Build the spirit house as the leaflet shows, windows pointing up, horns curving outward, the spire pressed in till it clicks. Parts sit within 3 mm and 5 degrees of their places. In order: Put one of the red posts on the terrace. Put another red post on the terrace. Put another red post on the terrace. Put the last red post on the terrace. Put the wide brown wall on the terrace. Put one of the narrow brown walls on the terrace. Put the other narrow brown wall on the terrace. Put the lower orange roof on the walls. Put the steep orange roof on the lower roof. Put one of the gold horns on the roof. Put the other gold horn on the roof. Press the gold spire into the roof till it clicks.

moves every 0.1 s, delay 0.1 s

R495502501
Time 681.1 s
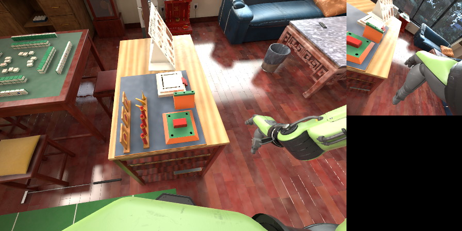C557 R572630313500600501511500599096t515488623i521606624m504606625r487607622e600518283 E507557

hold
Ri501500500r500489501
Ri502500500m501500500r500458494
Ri502500500m502500500r502437467
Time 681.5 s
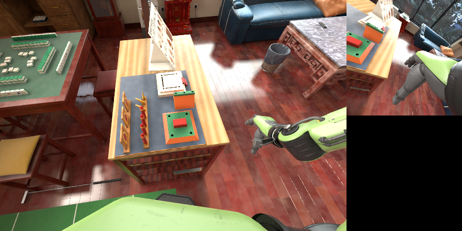C557 R572630313499600501512499599096t515488623i522605624m504606625r487599622e601518282 E507557

Rm502500500r503449447
Rr502478457
Rr501496479
Rr500499493
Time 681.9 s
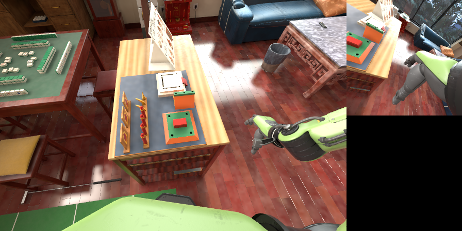C557 R572630313499600501512499599096t515488623i523606624m506606625r490540571e601518282 E507557

Rr500500495
B500500502
B500500505
B500500511
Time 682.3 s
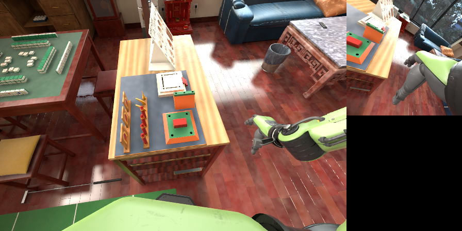C557 R572630313499600501511499599096t515488623i523606624m506606625r490540566e601518282 E507557

B500500518
B500500524
R494503504 B500500529
B500500533
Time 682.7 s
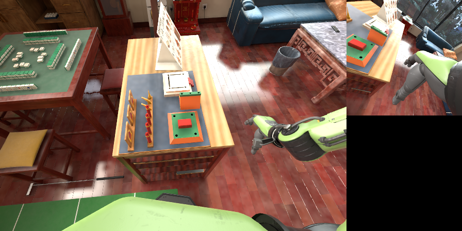C557 R572630313499600501512499599096t515488623i523606624m506606625r490540566e601518281 E507557

B500500538
B500500544
B500500549
B500500554
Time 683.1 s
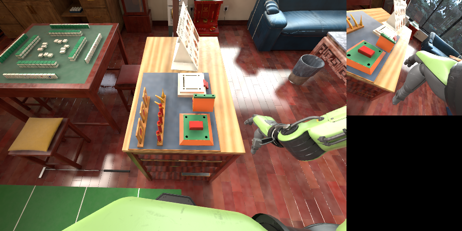C557 R572630314499600501511499599096t515488623i523606624m506606625r490540566e601518281 E507557

B500500558
B500500561
B500500565
R495503503 B500500570
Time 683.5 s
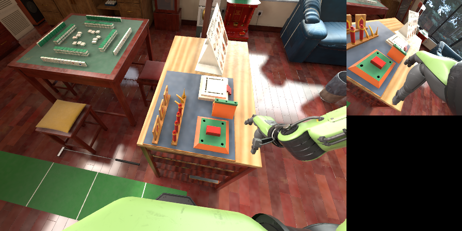C557 R572630314499600501512499599096t515488623i523606624m506606625r490540566e600518283 E507557

B500500573
B500500578
B500500579
R508509511499500501500 B500500581
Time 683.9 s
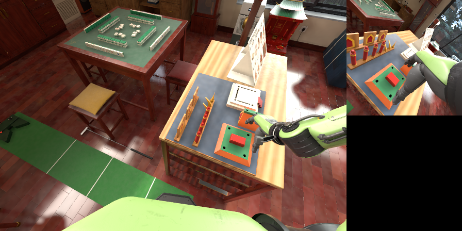C556 R579629317501600501511499599096t515488623i523606624m506606625r490540566e612519285 E507557

B500500583
B500500584
B501500583
B501500585
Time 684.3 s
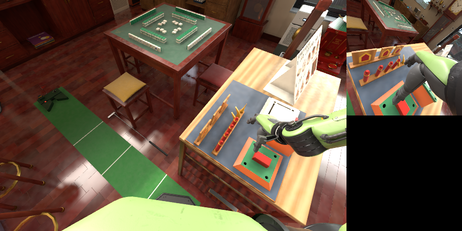C556 R578631318499600501511499599096t515488623i523606624m506606625r490540566e610520280 E507557

B500500587
B500500588
B499500587
B499500586
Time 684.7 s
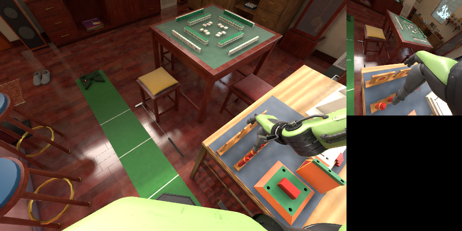C556 R578631317499600500511500599096t515488623i523606624m506606625r490540566e611520279 E507557

B500500584
B500500583
B500500582
B500500580
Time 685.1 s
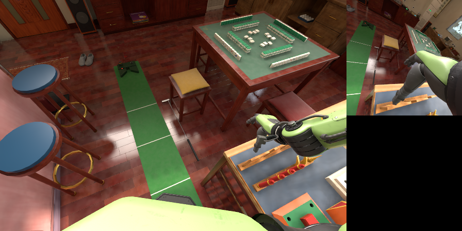C556 R578631317500600500511500599096t515488623i523606624m506606625r490540566e610520283 E507557

B500500577
B501500577
B501500573
B501500568
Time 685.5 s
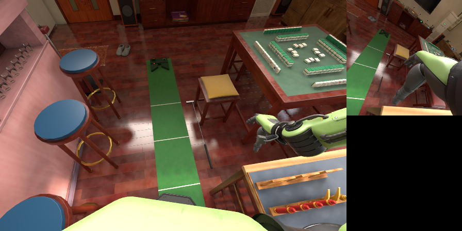C556 R578630317500600501511500599096t515488623i523606624m506606625r490540566e612520280 E507557

B500500563
B499500559
R499503501 B499500555
B500500550
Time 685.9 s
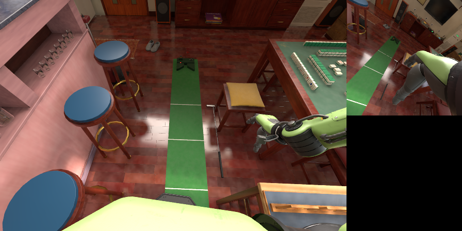C556 R578630317500600500511500599096t515488623i523606624m506606625r490540566e610520283 E507557

B500500545
B500500540
B500500535
B500500530
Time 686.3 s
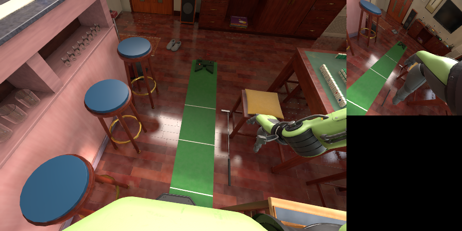C556 R578631317500600500511500599096t515488623i523606624m506606625r490540566e611520281 E507557

B500500525
R500504502 B500500520
R500504502 B500500514
B500500508
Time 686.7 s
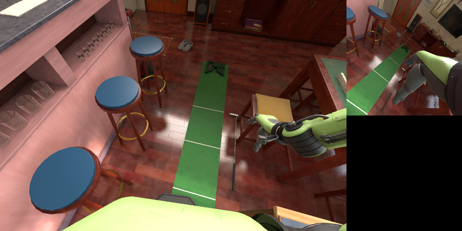C556 R578631317500600500511500599096t515488623i523606624m506606625r490540566e611520283 E507557

B498500503
B490500500
B477500500
B463500501
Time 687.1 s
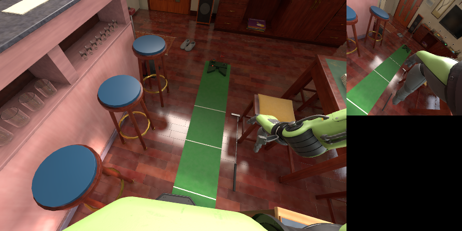C557 R578631316500600500511500599096t515488623i523606624m506606625r490540566e611520282 E507557

R500501496 B451500501
B443500502
B439500502
B441500502
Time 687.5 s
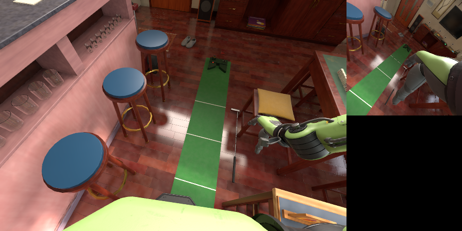C557 R581631314500600500511500599096t515488623i523606624m506606625r490540566e619522275 E507557

B446500502
B454500503
B465500502
B480500501
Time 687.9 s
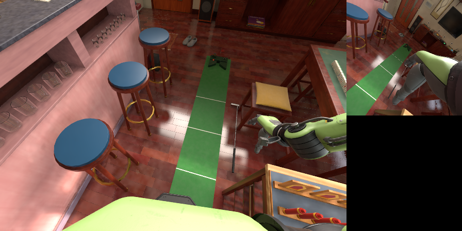C556 R578631317499600502511498599096t515488623i523606624m506606625r490540566e611522285 E507557

B494500498
B501500489
B501500474
B500500459
